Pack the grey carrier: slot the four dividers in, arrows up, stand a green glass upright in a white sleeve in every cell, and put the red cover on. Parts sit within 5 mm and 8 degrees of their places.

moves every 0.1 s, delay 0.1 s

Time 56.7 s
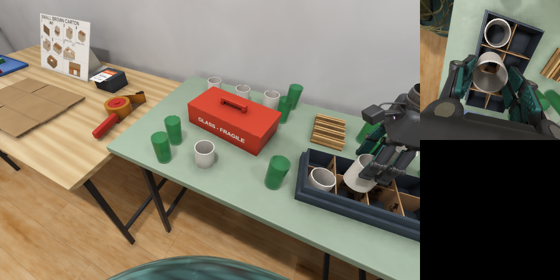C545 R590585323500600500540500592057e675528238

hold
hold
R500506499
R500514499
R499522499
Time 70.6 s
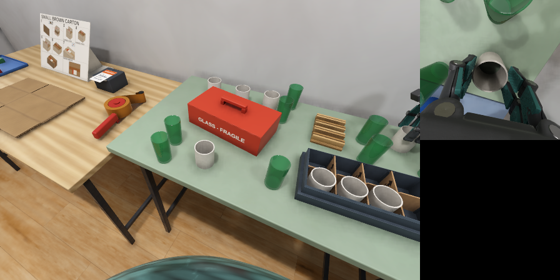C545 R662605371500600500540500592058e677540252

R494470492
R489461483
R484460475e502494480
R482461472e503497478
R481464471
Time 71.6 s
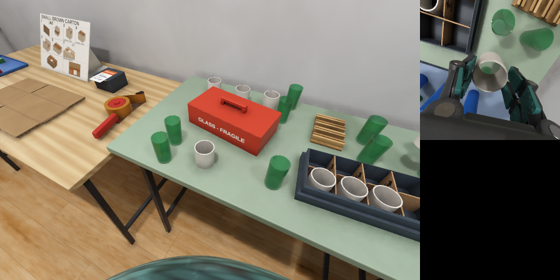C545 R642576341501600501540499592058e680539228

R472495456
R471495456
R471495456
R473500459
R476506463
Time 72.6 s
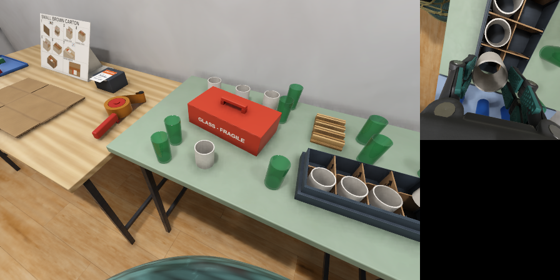C545 R622585309500600500540500592058e682555209

hold
hold
R499506499
R499514499
R499521499
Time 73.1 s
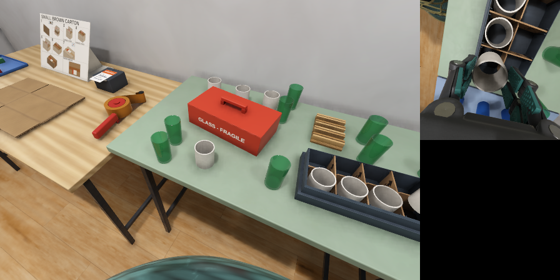C544 R622588308500600500540500592058e683557208

R499525499
R499526499
R499523500
R499513500
hold
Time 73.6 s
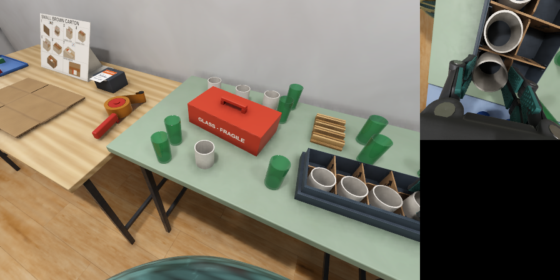C545 R621601308500600500540500592058e683561206

hold
hold
R500501500
R500504500
R500508500
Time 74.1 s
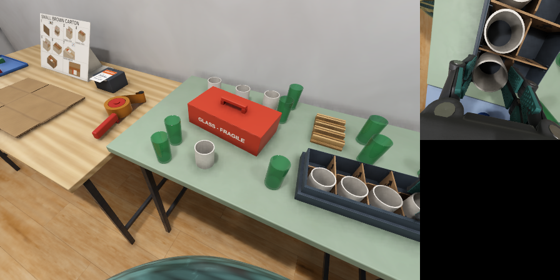C544 R621601308500600500540500592058e683562206

R499507500
R499505500500500500504
hold
hold
hold
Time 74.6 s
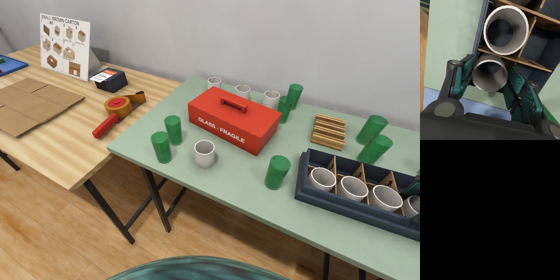C544 R621604308500600500540500592062e683563206

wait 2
R499483501
R498467503
R493463512e499476517
R488469523500501500500
R482480536
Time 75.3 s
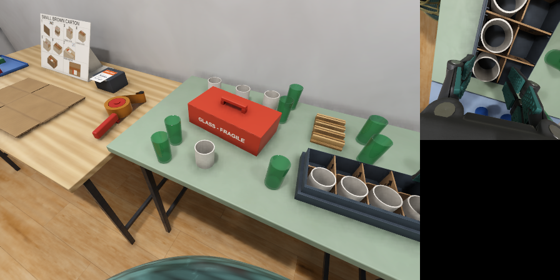C544 R619590313500600500540500592062e682553213

R478490544500501500500
R475496548500501500500
R475497549500501500500e486462553
R475497550e484468553
R475498550501501500503e482472552
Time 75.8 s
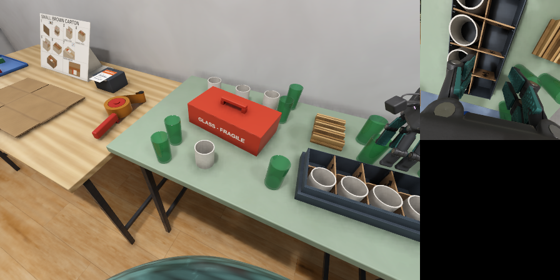C544 R606586339500600499542501591062e675530241

R475498550e480475551
R475498550501501500504e478478550
R475498550e476482549
R475497550501501501504e475485547
R475497550501501501500e474487546
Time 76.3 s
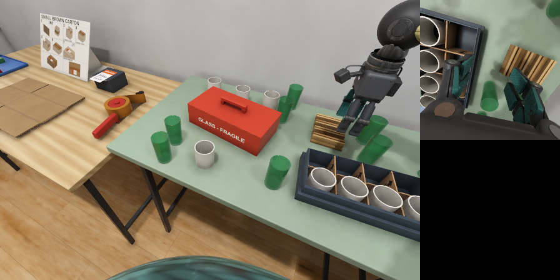C545 R593585366500600499543501590072e663518269

R476498550501501500503e472490546
R476498550501501500500e471493545
R475498550501501500503e470495543
R475497550501501500500e468497542
R476498550501501500500e467499541
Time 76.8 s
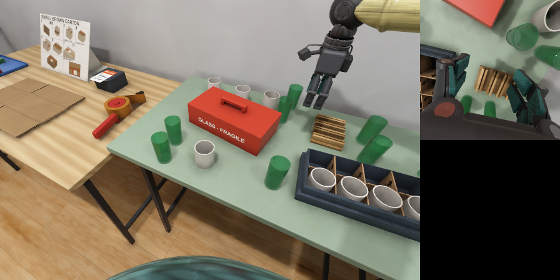C544 R581583391500600499545501589078e650514290

R476498550501501500500e466501540
R476498550501501500500e464503539
R476500549501501500500e463505538
R478502546e465508535
R482513538502501500500e473512529
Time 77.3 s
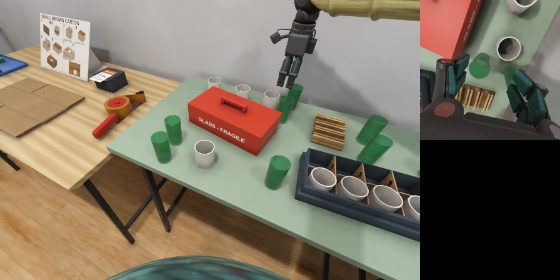C545 R567583420500600499547501588078e626516316

R488523528e481515523
R495524515501501499500e491513514
R499520506
R500510501
hold
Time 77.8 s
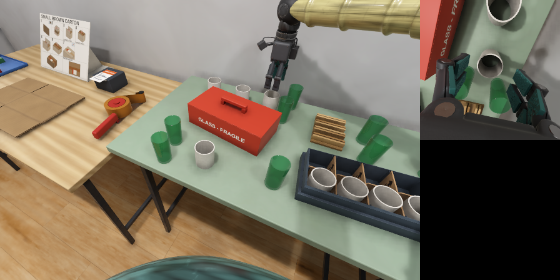C545 R563593428501600500548500588078e621522324

R500500500
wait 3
R500500500
R501500500
hold
hold
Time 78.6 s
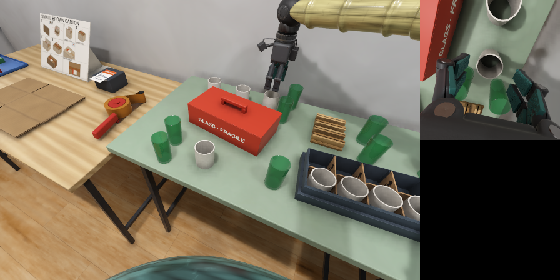C545 R564593428501600500548500588078e621522323

hold
R500512500
R500525500
R500530500
R500526499500500500479e505513503
R500514499e504509502
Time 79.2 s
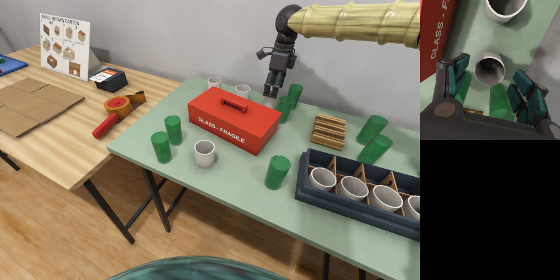C545 R564603428501600500548500588078e622526325

hold
R500499500
hold
R500498500
hold
hold
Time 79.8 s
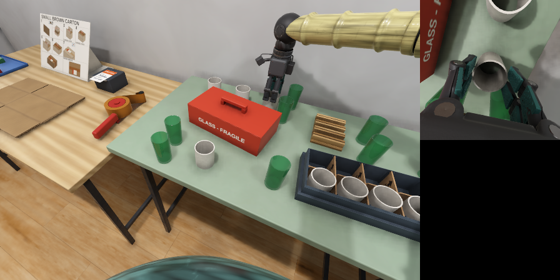C545 R564605428500600500548500588058e622527325

hold
R500482500
R500464500
R499451499e497482492
R501450496e498482491
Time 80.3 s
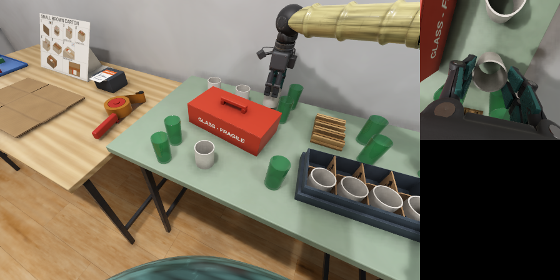C544 R564595428500600500548500588058e621521323

R508457488e506482485
R515466477500499500500
R522480465
R527492457
R530498454499499500500e540496460
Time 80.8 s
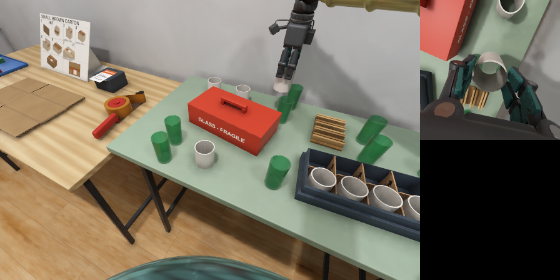C545 R571576416500600501547499588058e632512309

R530498453e540500459
R530498452499499500500e537501458
R530498452499498500500e535502456
R529499452e533504456
R530499453e532506455
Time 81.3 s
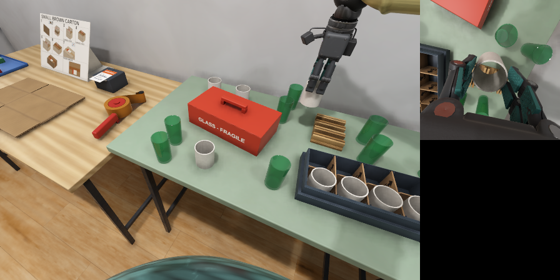C544 R588575390500600501545499589058e652513285

R530499453499499500500e531509453
R530498452e529511452
R530498452499499500500e528514452
R530499452499498500500e526516451
R530499453e524519451
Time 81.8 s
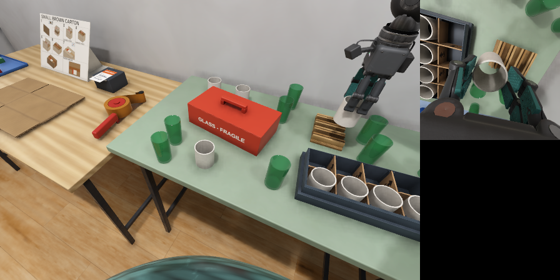C545 R604575364500600501543499590058e668520258

R530498453e522522451
R530498453499499500500e520525451
R530499452e518529451
R529501454499499499500
R527505457499499499500
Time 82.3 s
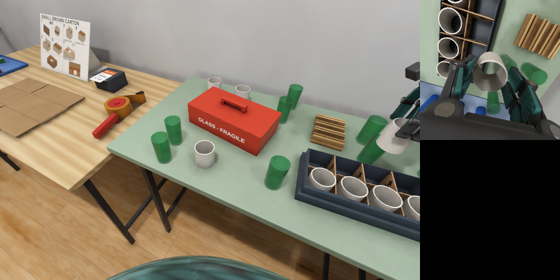C544 R620574338499600501541499591058e678534230

R521516466499499500500
R515526476499499500500
R508526488
R502519496
R499510500
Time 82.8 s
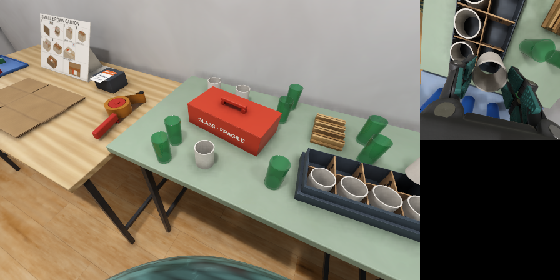C544 R629584324500600500540500592057e681547218

R499503500
hold
hold
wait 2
R499499500
R498499501
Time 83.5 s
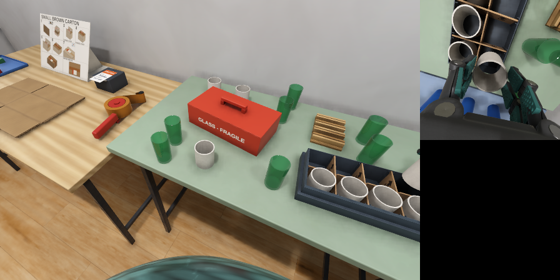C544 R629586324500600500540500592057e682548218

hold
hold
hold
R499507499
R499514500
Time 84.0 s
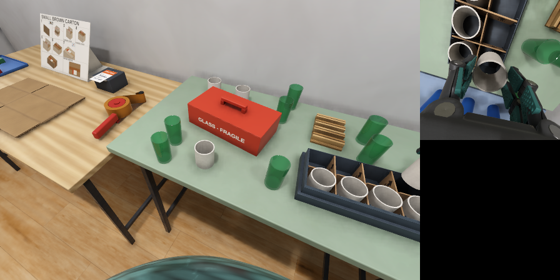C544 R628587324500600500540500592058e682548218

R500521500
R500525500
R500526500
R500522500
R499513500
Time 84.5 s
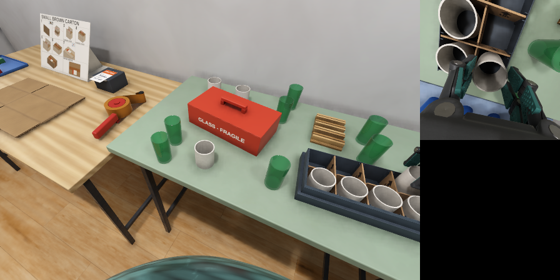C545 R629598325500600500540500592057e682551218

hold
hold
hold
R500504500
R500508500
R500507500
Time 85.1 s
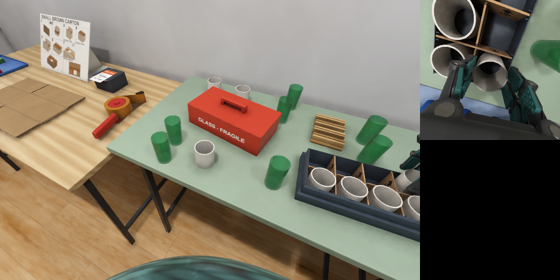C544 R629602325500600500540500592058e683552217

R499505500500500500504
hold
hold
hold
R499483501e500499502
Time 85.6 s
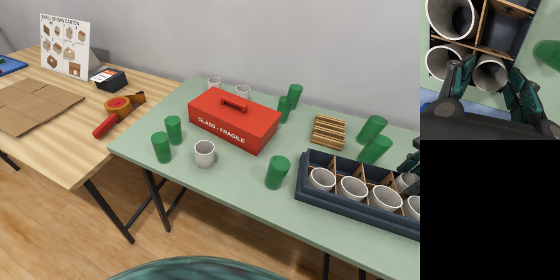C545 R629604325500600500540500592062e683553217

R497468501
R487464503
R476468505
R464480508
R455492511
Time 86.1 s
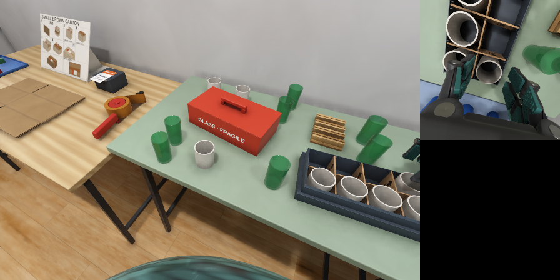C545 R622589326500600500540500592062e681543224

R450500512
R448502512e487471539
R447503512e485472542
R447503512500500501503e482471543
R447503512500500501503e479471543
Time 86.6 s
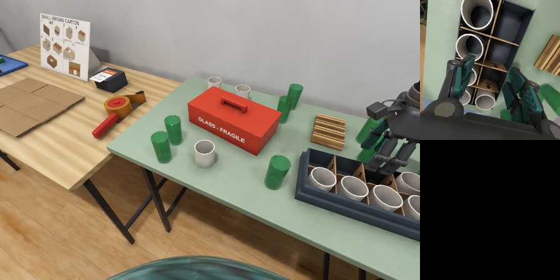C545 R594589333501600500540500592062e673525246

R447503512500500501504e477474544
R447503512e474475545
R447503513501500501503e472476544
R447503513e469478544
R447503512500500501503e467480544
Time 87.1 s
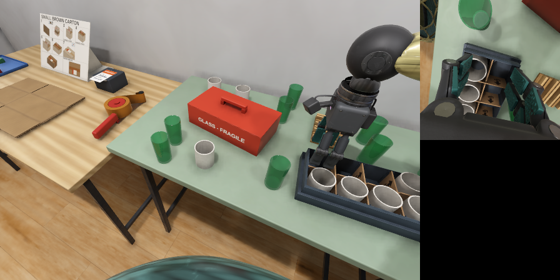C545 R566590340501600500540500592071e658511271

R447503512e465483544
R447503513500500501504e463484542
R447503513e461485540
R447503513e459487539
R448504513e458490537
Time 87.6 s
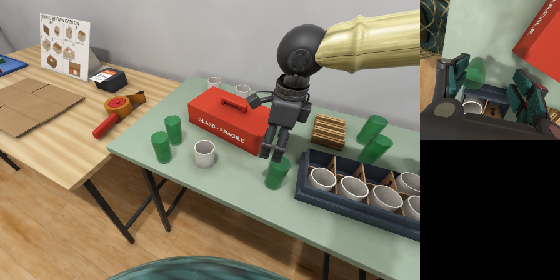C545 R537592347501600499540500592078e636501294

R448504513e457492535
R448504512e456494534
R448504512e456496532
R452504512e458498528
R458504511e463499523
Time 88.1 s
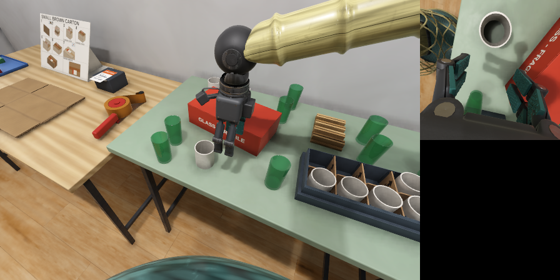C545 R509594354501600499540500592078e612498312

R469502508e473500516
R480501505e483501510
R491500503
hold
R500500500
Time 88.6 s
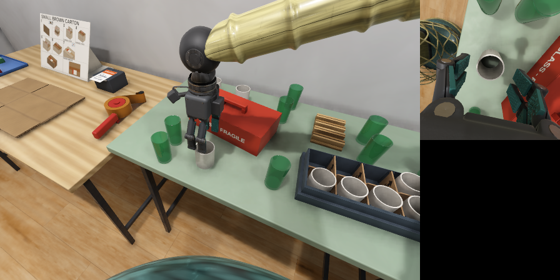C545 R497595357500600500540500592078e603498318

hold
hold
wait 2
R501501500
hold
hold
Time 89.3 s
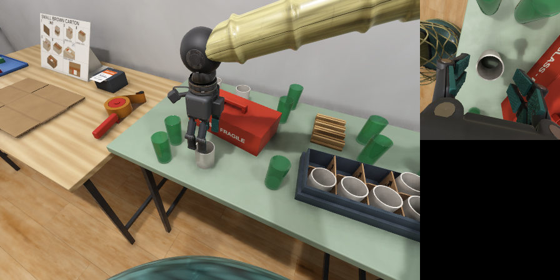C545 R497595357500600500540500592078e604498318

hold
R500509500
R500520500
R500524500e497509509
R500522500500500500480e497510509
R500512500
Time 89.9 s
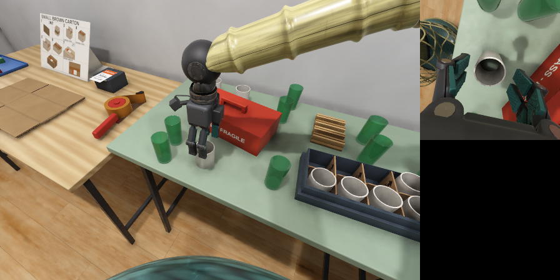C545 R497604357500600500540500592078e603501321

hold
R499498499
hold
R500499500
hold
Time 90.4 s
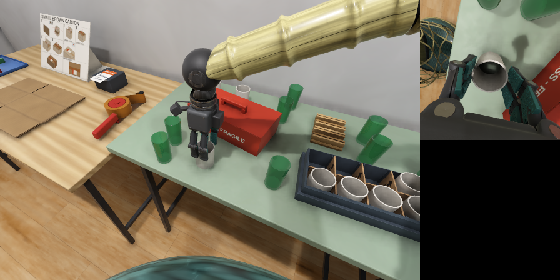C545 R497605357500600500540500592058e603501321

hold
hold
R503485499
R510471498e513490485
R524467495e526491478
R536471492e536493472
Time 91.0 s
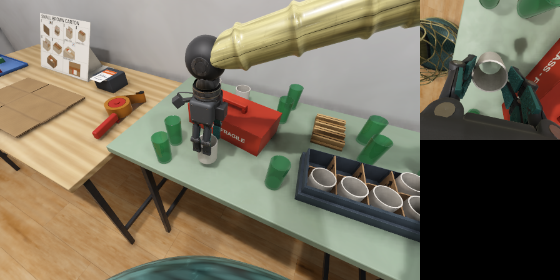C544 R503595356500600500540500592058e609498315

R544473491e541495468
R546473490e542498466
R546474490e541500465
R547476490e539502463
R548482490e539506464
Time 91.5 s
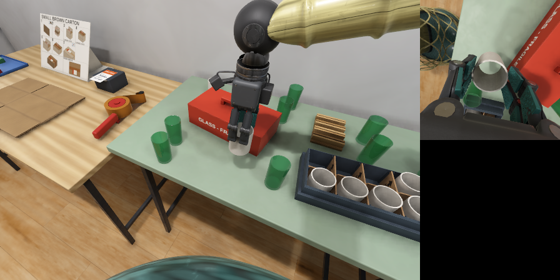C545 R527581350499600500540500592058e631497296

R549488489e539510464
R551493489e538513464
R553496489e538516462
R553497489500500499500e536518461
R553497489e534520461
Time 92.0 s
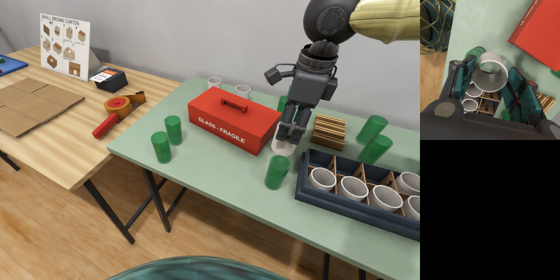C545 R555577344499600500540500592058e653505274

R553497489e532521460
R553497489e530523460
R553496489e527524460
R553497489e525525460
R553497489e522526461
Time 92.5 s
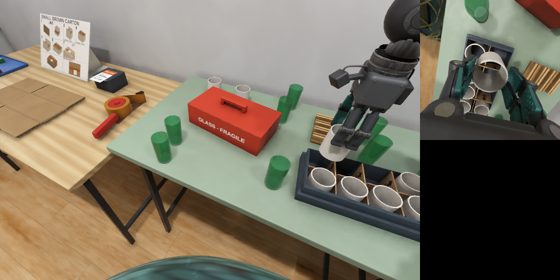C544 R584575338499600500540500592058e669519252

R552497489e520527463
R550500490e517527465
R546505491e514526469
R537516493e512526477
R525525495
